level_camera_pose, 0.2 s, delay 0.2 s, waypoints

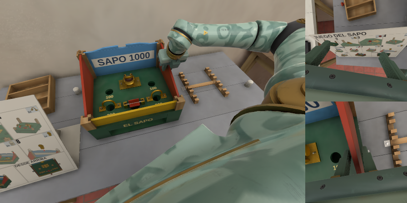R 70 385 474, -11 91 39, 97 0 26, 26. L -516 142 109, -30 90 31, 95 31 2, 110. Base. Head -34 54. Camera 573, 0 81 58, 100 0 0
R517596368489591539597500526026 L371535277470590531595531502110 B500500500 E500500

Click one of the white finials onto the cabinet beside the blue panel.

R518592368490592539597500525057 L371535277470590532595531501110 E504500
